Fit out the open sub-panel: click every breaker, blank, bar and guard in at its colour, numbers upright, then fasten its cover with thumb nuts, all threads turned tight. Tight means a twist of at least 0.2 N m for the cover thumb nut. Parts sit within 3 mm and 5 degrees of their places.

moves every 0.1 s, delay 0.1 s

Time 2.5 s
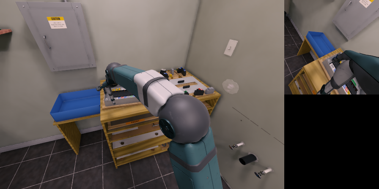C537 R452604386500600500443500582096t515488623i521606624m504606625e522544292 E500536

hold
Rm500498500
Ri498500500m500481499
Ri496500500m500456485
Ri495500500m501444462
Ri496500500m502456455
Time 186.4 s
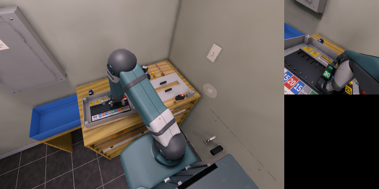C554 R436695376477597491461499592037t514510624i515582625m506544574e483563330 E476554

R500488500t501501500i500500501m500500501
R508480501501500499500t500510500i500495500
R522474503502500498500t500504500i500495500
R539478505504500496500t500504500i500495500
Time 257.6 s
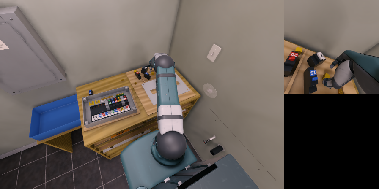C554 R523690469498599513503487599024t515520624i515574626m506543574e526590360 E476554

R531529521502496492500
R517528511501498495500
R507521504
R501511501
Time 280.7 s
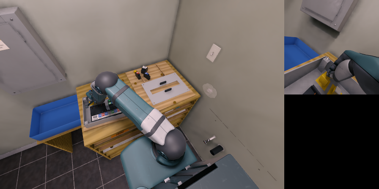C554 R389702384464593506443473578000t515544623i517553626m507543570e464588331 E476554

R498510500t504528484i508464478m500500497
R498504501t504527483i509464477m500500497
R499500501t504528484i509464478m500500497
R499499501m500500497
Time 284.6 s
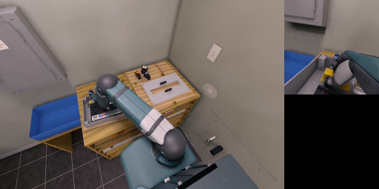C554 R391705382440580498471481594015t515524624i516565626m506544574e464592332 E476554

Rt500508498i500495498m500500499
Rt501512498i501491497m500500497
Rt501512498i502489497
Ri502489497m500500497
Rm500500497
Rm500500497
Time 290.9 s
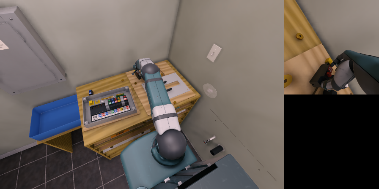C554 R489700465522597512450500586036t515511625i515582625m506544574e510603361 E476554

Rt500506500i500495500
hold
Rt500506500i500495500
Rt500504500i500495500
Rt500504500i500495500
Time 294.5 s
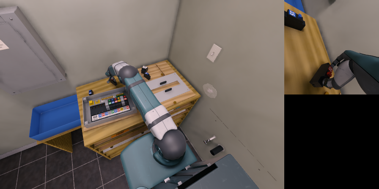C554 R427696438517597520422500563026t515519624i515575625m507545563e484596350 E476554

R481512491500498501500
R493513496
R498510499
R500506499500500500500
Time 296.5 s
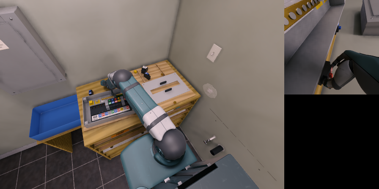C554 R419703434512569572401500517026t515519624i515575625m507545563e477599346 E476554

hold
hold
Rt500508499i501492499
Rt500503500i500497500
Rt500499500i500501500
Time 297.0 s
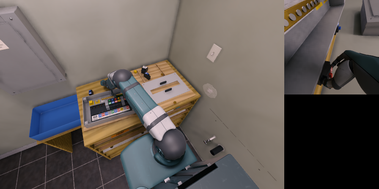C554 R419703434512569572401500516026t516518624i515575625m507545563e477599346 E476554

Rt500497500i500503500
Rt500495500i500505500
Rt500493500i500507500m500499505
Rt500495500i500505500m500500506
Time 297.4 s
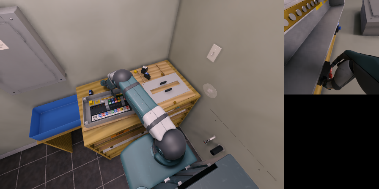C554 R419703434512569572401500516032t515515624i515579625m507545563e477599346 E476554

Rm500500507
Rm500500506
Rm500499505
hold
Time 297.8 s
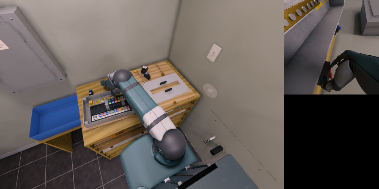C554 R419703434512569572401500516037t515511624i515583625m507544571e477599346 E476554

hold
R500492500
R503485502t499505500i500495500m500500501
R516483513500504502500
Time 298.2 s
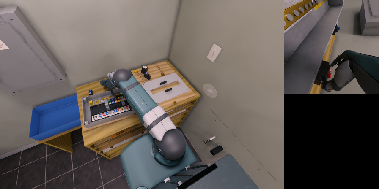C554 R419701434512569572401500516037t516511624i515583625m507543574e478598346 E476554

R532487526500509504500t500505500i500495500
R545492537500512506500t500504500i500496500
R551496541500513507500t501500500i500499500
R554498542501514507500t501504500i501495500m500500499
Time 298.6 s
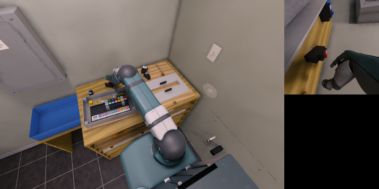C554 R433696445517570570405494529029t515516624i515577625m507543574e483595349 E476554

R554498543501514507500t500501500i500498500m500501500
R555500543501513507500t500505500i501495500m500500499
R554499543502513507500t500501500i500501500m499500500
R554500542502513507500
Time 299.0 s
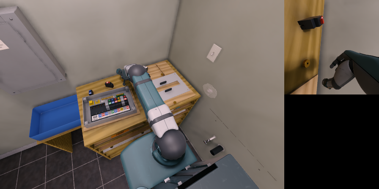C554 R456696463523571566413484547024t516519624i516573625m507543574e494600356 E476554

R554501542502512506500m500500501
R550507539502511506500
R543513533502510505500
R528516521502506503500
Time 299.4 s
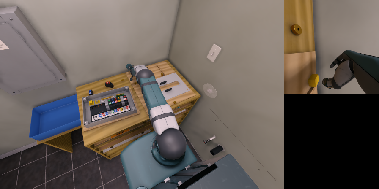C554 R477698480528572564425475561025t516519624i515575625m506543574e504611361 E476554

R514516510501503502500
R504510503
hold
hold
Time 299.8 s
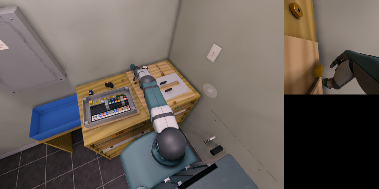C554 R483703484528572563428472564025t516519624i515575625m506543575e508623361 E476554

hold
R496507496501499499500
R493514493502498498500
R494517494
R497515497501499499500
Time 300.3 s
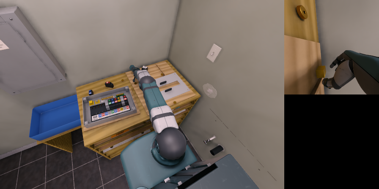C554 R482706483528571564427473563025t516519624i515575625m506543575e507625361 E476554

R499510498
hold
Rt500499500
Rt500505500i500495500
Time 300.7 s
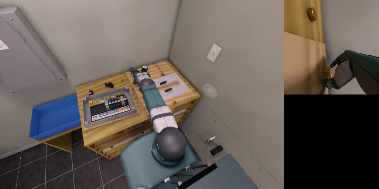C554 R481710482528570565426473562025t515519624i515575625m506543575e507629361 E476554

hold
hold
Rt500504500i500495500
Rt500503500i500495500
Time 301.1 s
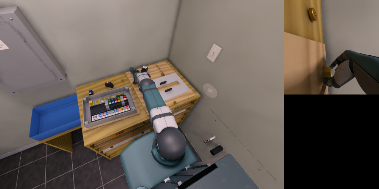C554 R481710482528570565426473562018t516523624i516571625m506543575e507629361 E476554

Rt500503500
Rt500504500i500495500
Rt500499500i500499500
Rt500503499i500496499m500500499
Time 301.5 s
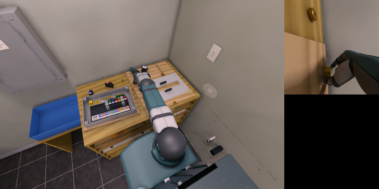C554 R481710482528570565426473562014t516526624i516567626m506543575e507629361 E476554

Rt500506498i500494498m500500497
hold
Rt500507499i500494499m500500497
Ri501495499m500500497
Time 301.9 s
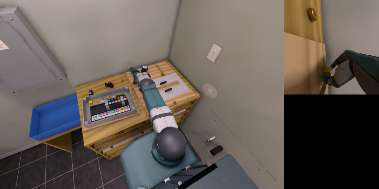C554 R481710482528570565426473562013t515526624i515565625m507543572e507629361 E476554

Rm500500497
Rm500500497
R500499500m500500497
R500493500
R500487500m500500497
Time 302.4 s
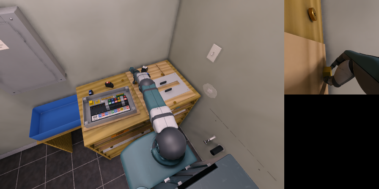C554 R481710482528570565426473562013t515527624i515565625m507544569e507629361 E476554

R500483500
R500482500
R500488501
hold
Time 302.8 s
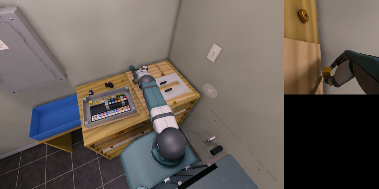C554 R481704482528570565426473562013t515527624i515565625m507544565e507621361 E476554

hold
hold
R502501493
R504502484
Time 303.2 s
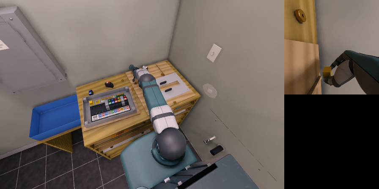C554 R481702482528570565426473562013t515527624i515565625m507544565e507620361 E476554

R507504470
R511506458
R513506452
R513507452
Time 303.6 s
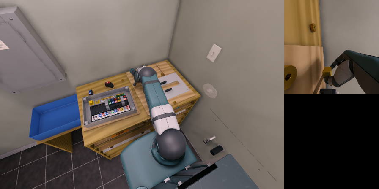C554 R484704468528570565426472561013t515527624i515565625m507544565e507608361 E476554

R510508463
R507509477
R504510490
R502510497
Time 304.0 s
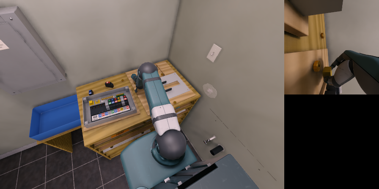C554 R488707455528570565426472561013t515527624i515565625m507544565e507600360 E476554

R501506499
hold
hold
hold
Rt501504499i501496499m500501499
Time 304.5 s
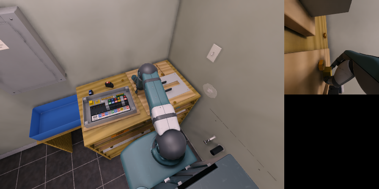C554 R488710454528570565426473562013t515527624i515565625m507544565e507602361 E476554

Rt500501500i500499500m500501500
Rt500499500i500501500m500499500
Rt500497500i500503500m500499501
Rt500495500i500505500
Rt500493500i500508500m500500504
Rt500495500m500500506
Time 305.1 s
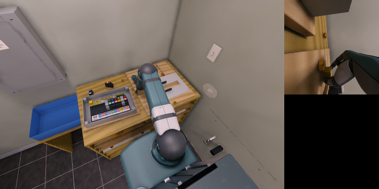C554 R488710454528570565426473562017t515524624i516568625m507543565e507602361 E476554

Rm500500506
Rm499500505
hold
Rm500500502
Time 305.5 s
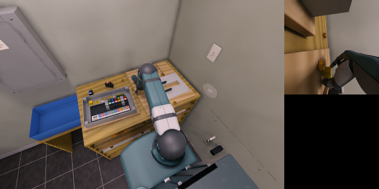C554 R488710454528570565426473562025t515519624i515574625m507543571e507602361 E476554

hold
hold
R500493500
R500486501498501501500t501501500i500499500
R502483504490503502500t500501500
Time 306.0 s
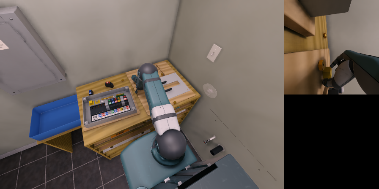C554 R488709454528570565426473562025t515519624i516575625m507543574e507601360 E476554

R504483507481506504500
R505487508475508505500
R505493508473509505500
R504497506479508504500
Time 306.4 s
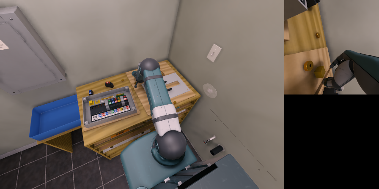C554 R489703455528582549431482570024t515520624i516574625m507543574e509592359 E476554

R502498504486506502500
R501499502493503501500
hold
hold
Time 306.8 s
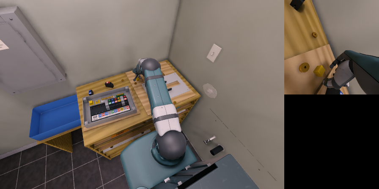C554 R490702456528593522439499579024t515520624i516574625m507543574e510594360 E476554

R500500499500500500500
R499501499
R495506496501497498500
R492512492502494496500
R493516493502495497500
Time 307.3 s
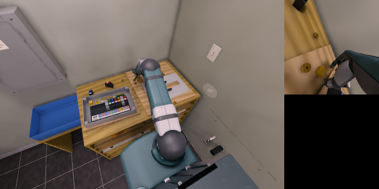C554 R489704455529593523437500578024t515520624i516574625m507543574e509594360 E476554

R497515497
R499509499501499500500
R500503500
hold
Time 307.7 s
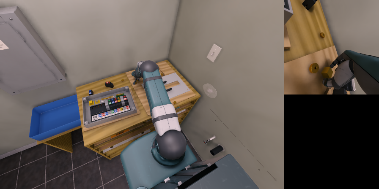C554 R488709454530592526434500575024t515520624i516574625m507543574e508597360 E476554

Rt500505500i499495500
hold
Ri500495500
Rt500504500i500494500
Rt500504500i500494500
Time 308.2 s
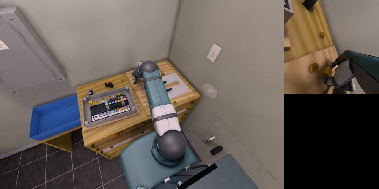C554 R488709454530592526434500575018t515524624i515570625m507543574e508597360 E476554

Rt500504500i500495500
Rt500504500i501494500
Rt500502499i501496499
Rt500506499i501493498m500500498
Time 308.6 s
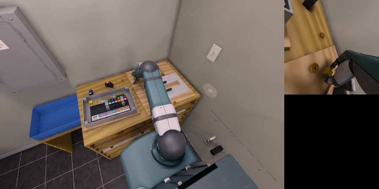C554 R488709454530592526434500575012t515527625i515565626m507543574e508597360 E476554

Rm500500497
Rt501508498i501493498
Rm500500497
Rt501508498m500500497
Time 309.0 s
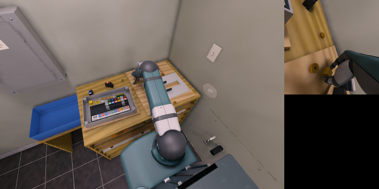C554 R488709454530592526434500575011t515527624i516563625m507543571e508597360 E476554

Rm500500497
hold
Rm500500497
R500501500498503502500
R501502501495508506500
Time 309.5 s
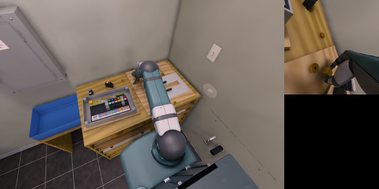C554 R488709454530592526434500575011t515527624i516564625m507543568e508597360 E476554

R502502502492515511500m500501498
R503502502491521515500
R503502502491525518500
R504503502492527519500
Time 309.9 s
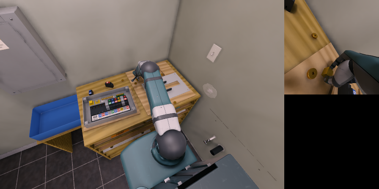C554 R488709454517598510455499589012t514527624i516564625m507544565e509599361 E476554

R504504501494528519500
R504504500495528520500
R504504500498527520500
R504505499500527520500
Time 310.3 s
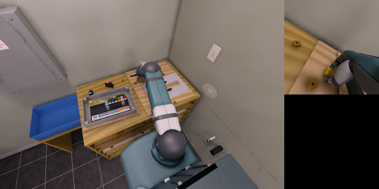C554 R488710455491600500493500600012t514527624i516564625m507544565e511600361 E476554

R504505498502526521500
R504505497503524521500
R503505497504518517500
R502504498503512511500t501505499i500495499
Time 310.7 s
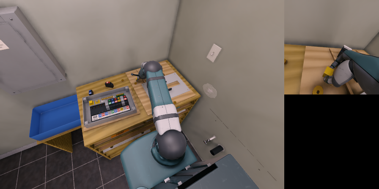C554 R489710454464593511529500596012t515527624i516563625m507544565e513598361 E476554

R501500499502506506500t500502500i500498500
R501497499t500499500i500501500
R501496500t499497500i500503500
R500497500502499500500t500496500i501504500
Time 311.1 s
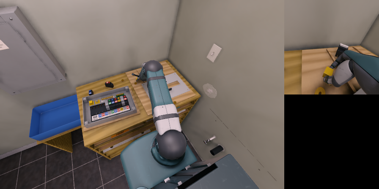C554 R489710454458589517536500593014t516526625i515565626m507544565e513597361 E476554

R500499499511496497500i500503500
R499500497519493495500t500499500i500503500m500499503
R499500497515495496500m500499506
R499500498507498499500i500502500m500499507
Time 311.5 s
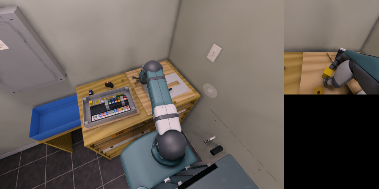C554 R489709454460587529530482594018t515523624i516569626m507544566e513598361 E476554

Rm499500506
R500501500500500500500m499500504
R500500500
R499500499500501501500
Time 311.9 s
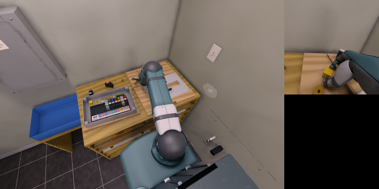C554 R489709454461586532529479593019t515523624i516570626m506543573e513598361 E476554

R498500499500501502500t499505500i499495500m500501501
hold
Rt500505500i500494500
Rt500505500i500494500
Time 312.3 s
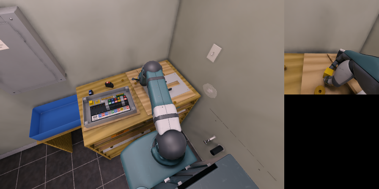C554 R489709454459586532530480593014t515527624i515567626m506544574e513598361 E476554

Rt500502499i500496499
Rt501506498i501493498m500500497
R500499499
R500494499t501509498i501493498m500500497
